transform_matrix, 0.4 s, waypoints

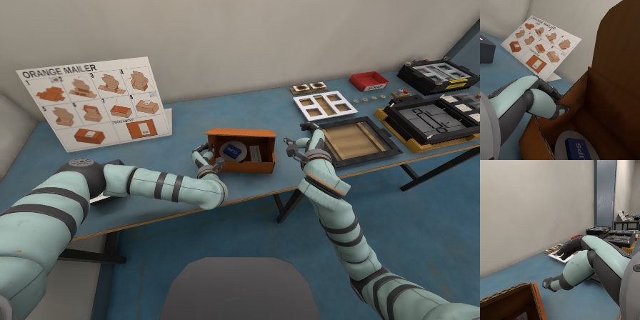R 493 -159 202, 76 40 -51, 58 -77 26, 52, tips 13 7 105, 18 72 105, 3 71 105. L 534 106 94, 90 -35 -26, -36 -93 -1, 0, tips 14 -33 104, 18 -43 106, 3 -43 105. Base. Head 0 46. Camera 159 0 555, 56 0 -83, 0 -100 0
right matrix: 0.294 0.580 0.760 0.493 0.492 -0.773 0.400 -0.159 0.819 0.256 -0.513 0.202; gripper: 0.052; thumb: 0.013 0.007 0.105; index: 0.018 0.072 0.105; middle: 0.003 0.071 0.105
left matrix: 0.243 -0.360 0.901 0.534 -0.103 -0.933 -0.345 0.106 0.965 -0.009 -0.263 0.094; gripper: 0.000; thumb: 0.014 -0.033 0.104; index: 0.018 -0.043 0.106; middle: 0.003 -0.043 0.105
base: 0.000 0.000 0.000
head: 0.002 0.799

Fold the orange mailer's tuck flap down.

right matrix: 0.213 0.738 0.640 0.507 0.693 -0.576 0.434 -0.137 0.689 0.351 -0.634 0.243; index: 0.017 0.071 0.105
left matrix: 0.263 -0.363 0.894 0.534 -0.103 -0.932 -0.348 0.105 0.959 -0.001 -0.282 0.089; thumb: 0.018 -0.067 0.084; index: 0.016 -0.019 0.092; middle: 0.005 -0.030 0.098
base: -0.001 0.000 0.001
head: 0.011 0.788
